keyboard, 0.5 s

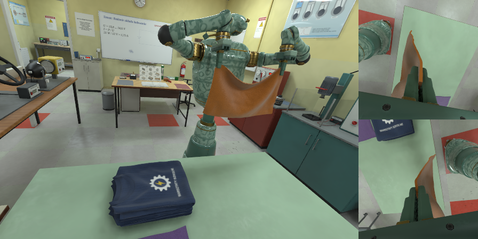R 213 66 869, 5 98 -17, -25 17 95, 3. L 617 70 976, 4 98 -17, 26 -17 -95, 3. Base. Camera 1459, 5 41 91, 99 -13 0

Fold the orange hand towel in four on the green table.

R> f47 x2 L> f46 x3
